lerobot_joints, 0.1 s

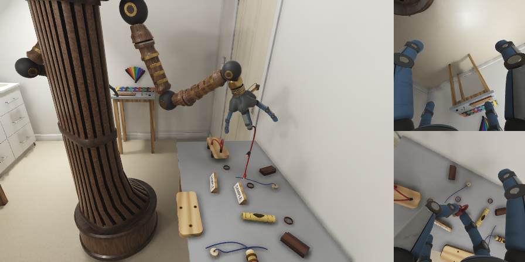R joints 52 17 33 113 9 -107 73, 262 -825 348, 33 -31 -89, -87 -47 -16, 10, tips 0 -14 178, 115 0 177, 0 15 177, -117 0 177. L joints -8 -51 21 140 3 -76 -32, 239 423 190, 23 26 -94, -87 48 -8, 195, tips 0 110 179, 110 0 179, 0 -110 179, -110 0 179. Torso joints 605. Base. Camera -627 -1147 757, 73 52 -45, 60 -80 6
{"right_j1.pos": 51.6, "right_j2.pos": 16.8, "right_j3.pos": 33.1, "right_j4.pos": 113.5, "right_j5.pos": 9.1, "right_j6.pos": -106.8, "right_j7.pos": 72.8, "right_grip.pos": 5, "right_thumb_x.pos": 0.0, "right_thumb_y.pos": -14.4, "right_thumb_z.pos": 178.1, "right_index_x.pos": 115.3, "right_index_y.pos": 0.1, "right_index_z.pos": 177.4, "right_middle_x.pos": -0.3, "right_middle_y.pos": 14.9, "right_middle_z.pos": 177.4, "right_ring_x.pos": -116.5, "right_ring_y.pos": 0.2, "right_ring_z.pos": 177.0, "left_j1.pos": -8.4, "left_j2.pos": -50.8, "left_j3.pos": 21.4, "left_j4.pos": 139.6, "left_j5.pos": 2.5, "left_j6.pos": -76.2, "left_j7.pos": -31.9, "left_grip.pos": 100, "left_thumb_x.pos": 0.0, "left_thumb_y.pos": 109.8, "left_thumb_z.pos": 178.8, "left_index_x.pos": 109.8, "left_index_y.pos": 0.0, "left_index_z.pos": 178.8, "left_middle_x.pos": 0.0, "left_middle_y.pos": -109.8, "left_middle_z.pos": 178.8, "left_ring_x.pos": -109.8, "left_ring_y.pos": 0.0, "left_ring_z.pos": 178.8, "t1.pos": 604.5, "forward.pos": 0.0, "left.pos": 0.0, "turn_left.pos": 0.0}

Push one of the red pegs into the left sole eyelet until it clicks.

{"right_j1.pos": 59.0, "right_j2.pos": 18.2, "right_j3.pos": 32.6, "right_j4.pos": 111.3, "right_j5.pos": 11.1, "right_j6.pos": -107.8, "right_j7.pos": 61.5, "right_grip.pos": 0, "right_thumb_x.pos": 0.0, "right_thumb_y.pos": -6.7, "right_thumb_z.pos": 173.9, "right_index_x.pos": 115.9, "right_index_y.pos": 0.1, "right_index_z.pos": 177.0, "right_middle_x.pos": 0.2, "right_middle_y.pos": 6.4, "right_middle_z.pos": 172.9, "right_ring_x.pos": -115.5, "right_ring_y.pos": 0.3, "right_ring_z.pos": 177.0, "left_j1.pos": -8.4, "left_j2.pos": -50.8, "left_j3.pos": 21.3, "left_j4.pos": 139.6, "left_j5.pos": 2.4, "left_j6.pos": -76.1, "left_j7.pos": -31.9, "left_grip.pos": 100, "left_thumb_x.pos": 0.0, "left_thumb_y.pos": 109.8, "left_thumb_z.pos": 178.8, "left_index_x.pos": 109.9, "left_index_y.pos": 0.0, "left_index_z.pos": 178.8, "left_middle_x.pos": 0.0, "left_middle_y.pos": -109.9, "left_middle_z.pos": 178.8, "left_ring_x.pos": -109.9, "left_ring_y.pos": 0.0, "left_ring_z.pos": 178.8, "t1.pos": 604.9, "forward.pos": -0.2, "left.pos": -0.1, "turn_left.pos": 0.0}
